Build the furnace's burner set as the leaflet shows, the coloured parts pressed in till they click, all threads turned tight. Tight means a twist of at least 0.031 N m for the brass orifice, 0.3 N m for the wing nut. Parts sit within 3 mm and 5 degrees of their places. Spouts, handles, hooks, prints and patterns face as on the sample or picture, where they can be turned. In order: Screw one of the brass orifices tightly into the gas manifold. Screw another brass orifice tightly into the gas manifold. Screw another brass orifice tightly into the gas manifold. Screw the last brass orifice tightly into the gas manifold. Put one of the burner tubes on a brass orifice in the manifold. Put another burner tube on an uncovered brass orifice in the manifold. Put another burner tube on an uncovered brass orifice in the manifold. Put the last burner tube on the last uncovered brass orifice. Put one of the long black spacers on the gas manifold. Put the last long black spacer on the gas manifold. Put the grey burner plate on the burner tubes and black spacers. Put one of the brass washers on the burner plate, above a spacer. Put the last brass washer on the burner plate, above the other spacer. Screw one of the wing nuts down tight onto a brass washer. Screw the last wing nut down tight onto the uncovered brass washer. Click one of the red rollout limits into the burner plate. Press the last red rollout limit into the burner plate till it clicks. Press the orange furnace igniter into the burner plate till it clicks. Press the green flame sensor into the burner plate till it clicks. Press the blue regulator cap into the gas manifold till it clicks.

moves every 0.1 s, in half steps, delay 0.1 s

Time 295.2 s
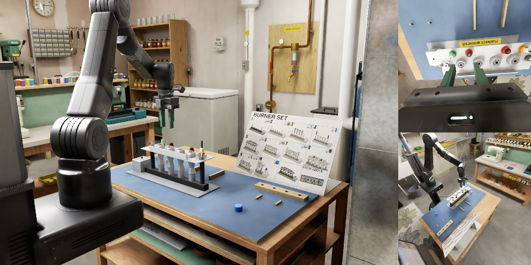C513 R467572588500600500576500435040e432460521

R567500413
R567506413500498500500
R566510414
R566514414498498499500
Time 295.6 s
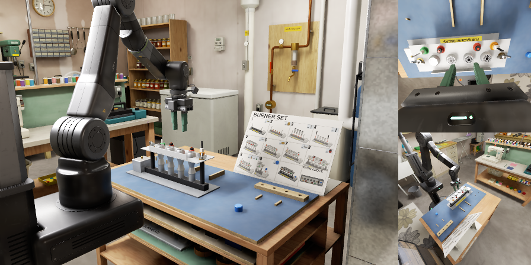C513 R480573572500600500577501436040e436457514

R565518416
R565522416500498500500
R565526416
R563528417498498499500
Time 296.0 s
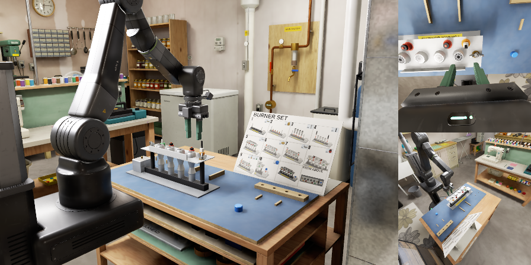C513 R495578554499600500578501437040e443456509

R562530419
R562534419500498497500
R562540419
R561542420500498500500
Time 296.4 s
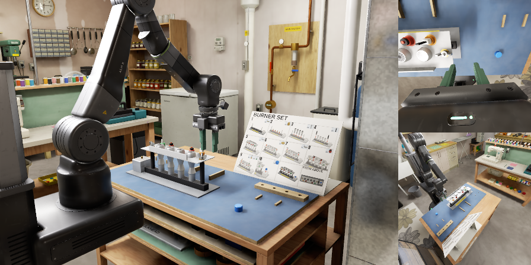C513 R509585536500600500579500438040e453458505

R558546423
R555550426498498499500
R553558429498498499500
R552566434
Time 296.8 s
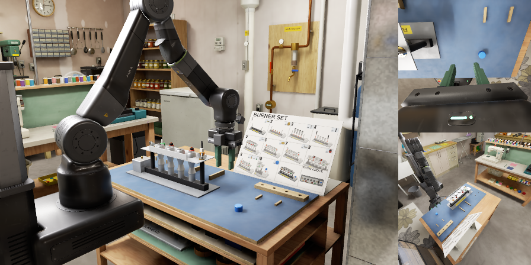C513 R523598517499600500580501440040e470465503

R543572444
R531574458500498497500
R518566473
R506550490
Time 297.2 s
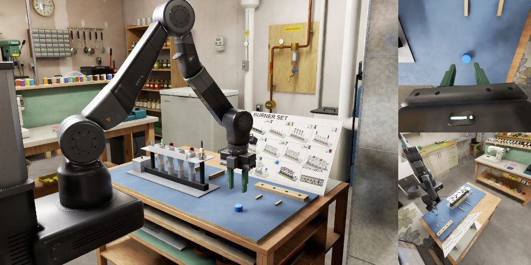C513 R531614508500600500580500440040e484475503

R500530497500500500500
R497512500
hold
hold
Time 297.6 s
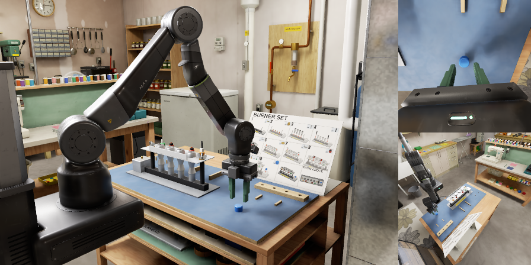C513 R531618508500600500580500440040e487478504

hold
hold
hold
R496498502
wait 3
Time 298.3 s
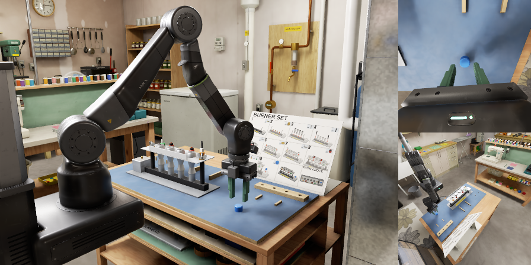C513 R531618508500600500580500440040e487478504

R500510500
R500522500
R498530499
R497532497
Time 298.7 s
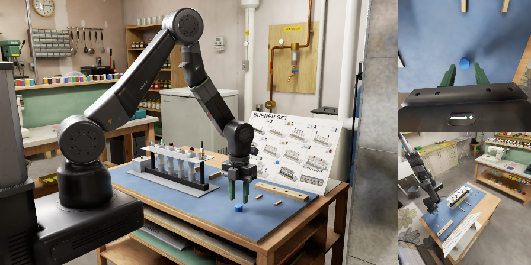C513 R531620508500600500580500440040e488480505

R498526499
R497520500
R497510500
hold
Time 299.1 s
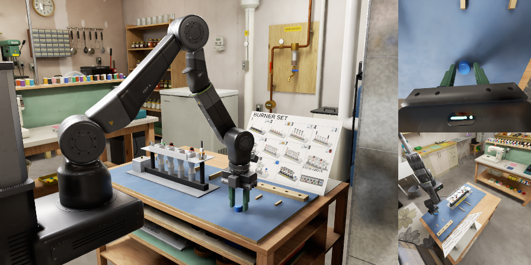C513 R531627508500600500580500440040e492484506

hold
R497500500500500500482
hold
R500498500
hold
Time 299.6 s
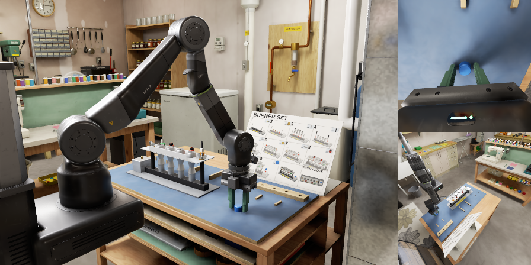C513 R531627508500600500580500440040e492484507

hold
hold
R497496500
R496478502500500500494
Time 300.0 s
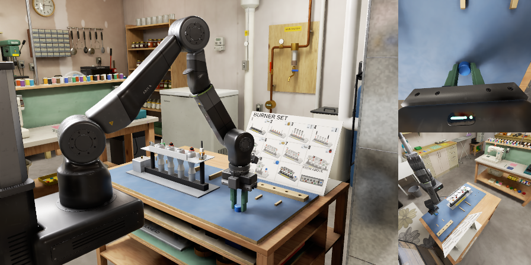C513 R531627508500600500580500440027e492484506

R495456503
R487430510500498500500
R476414522500494500500
R463410537500490500500
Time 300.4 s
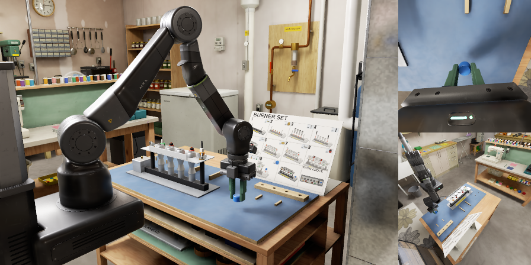C513 R529616510500600500581500441027e486478505

R452414546500488500500
R445424555500486500500
R437434561500486500500
R434442567500484500500
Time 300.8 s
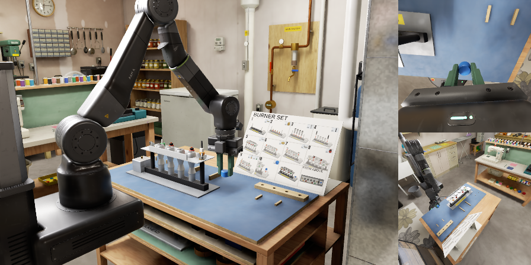C513 R517597522500600500587500450027e465463505

R431448568500482500500
R430454569502482501500
R427460572502482501500
R428466575500482500500
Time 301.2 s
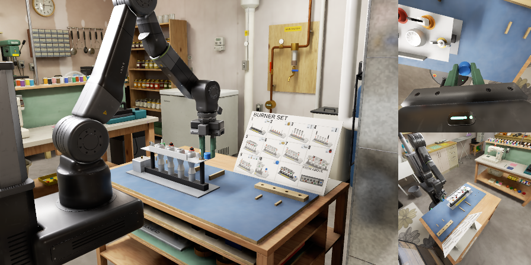C513 R504587536501600500592500461027e454458505

R426470574499482502500
R426474574500480503500
R426478576502480501500
R425482578502482501500
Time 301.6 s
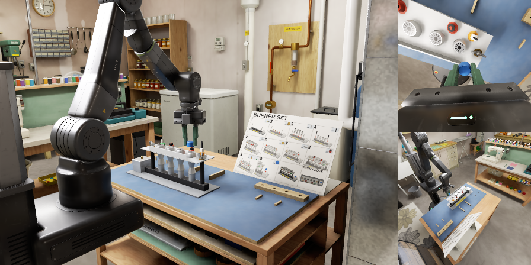C513 R488581552500600499597500475027e443456508

R423484577502482501500
R425488575502480501500
R423492577502480501500
R425496578500480500500
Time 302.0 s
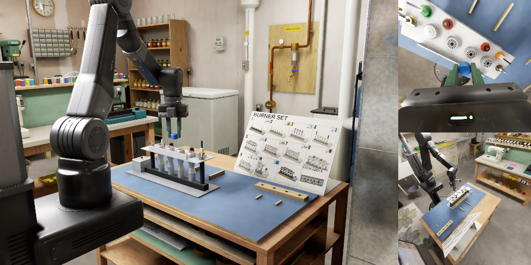C513 R471578570500600500599500489027e434456513

R423498577500480500500
R425504575502482501500
R425508575502482501500
R426514576502480501500
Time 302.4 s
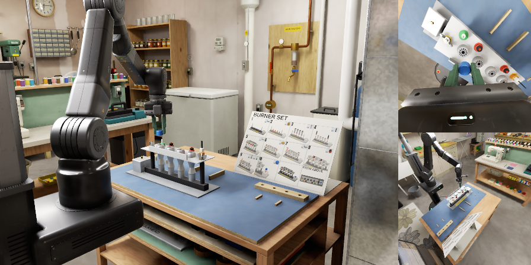C513 R453579589500600500600500506027e426460524

R428520575502480501500
R429530571502482501500
R433540566502484501500
R446552554500486500500
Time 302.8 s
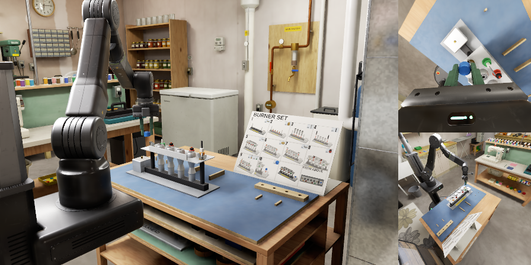C513 R437586605500600499598500519027e419468536

R462562538501490498500
R480572520503494500500
R493574505
R500562500
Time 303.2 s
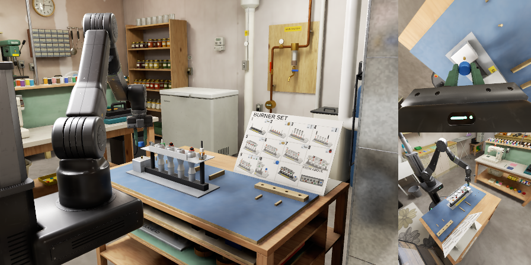C513 R431601611500600500597500525027e416478547

R500542497
R501520496
hold
R501498498
